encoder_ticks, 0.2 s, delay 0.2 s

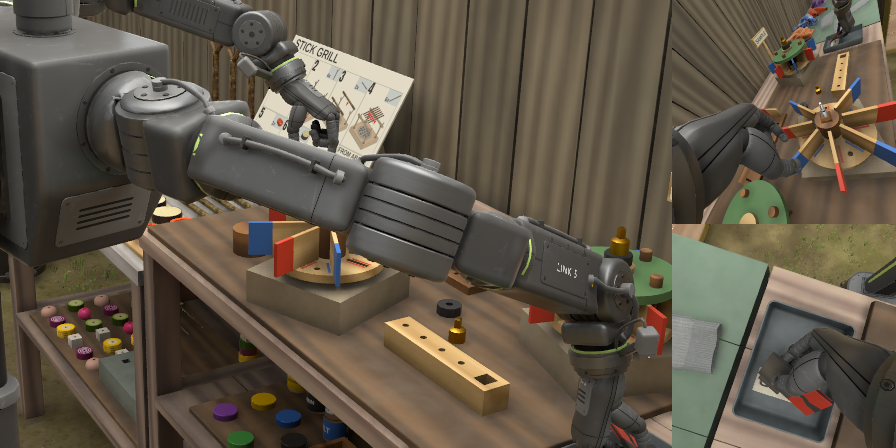R joints 100 87 -127 89 74 -64 -138, 392 -619 44, 50 -53 -68, -67 25 -70, 1, tips 13 31 104, 18 46 106, 4 43 105, -11 40 103, -23 41 92. L joints 106 39 -111 104 108 -39 3, 500 42 199, -15 -10 -98, -55 84 0, 17, tips 13 -19 105, 13 -60 105, 6 -37 62, -8 -34 55, -17 -33 50. Torso joints 713. Base. Camera -557 -1137 705, 64 68 -36, 74 -68 3
3183,3036,606,3056,2886,1316,479,1,13,31,104,18,46,106,4,43,105,-11,40,103,-23,41,92,3255,2496,785,3230,3278,1601,2082,17,13,-19,105,13,-60,105,6,-37,62,-8,-34,55,-17,-33,50,713,0,0,2048

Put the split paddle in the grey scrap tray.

3165,3033,600,3040,2903,1354,473,1,14,45,99,17,35,101,4,41,104,-10,37,101,-23,42,92,3254,2496,785,3230,3278,1601,2082,17,13,-19,104,13,-59,106,6,-37,62,-8,-34,55,-17,-33,50,713,0,0,2048
